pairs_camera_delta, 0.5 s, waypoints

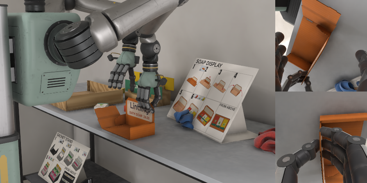R 48 64 1522, 0 98 19, -78 12 -61, 0, tips 0 -7 144, 23 6 146, 0 6 146, -23 6 146. L -57 -21 1644, -14 99 -3, 49 9 87, 122, tips 0 71 145, 23 -69 147, 0 -69 147, -23 -69 147. Base. Camera 453, 0 -98 -19

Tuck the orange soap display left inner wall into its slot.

R: position x=-1 y=+4 z=+1 rotation rx=-0.2 ry=+0.0 rz=+0.0 thumb thumb_x=+0 thumb_y=+29 thumb_z=-20 index index_x=+0 index_y=-15 index_z=-7 middle middle_x=+0 middle_y=-19 middle_z=-10 ring ring_x=+0 ring_y=-15 ring_z=-7 | L: position x=-52 y=+2 z=+32 rotation rx=+2.9 ry=-31.4 rz=-6.8 grip=-33 thumb thumb_x=+0 thumb_y=-15 thumb_z=+0 index index_x=+0 index_y=+20 index_z=-1 middle middle_x=+0 middle_y=+21 middle_z=-1 ring ring_x=+0 ring_y=+21 ring_z=-1 | base forward=+0 left=+0 turn_left=+0.0
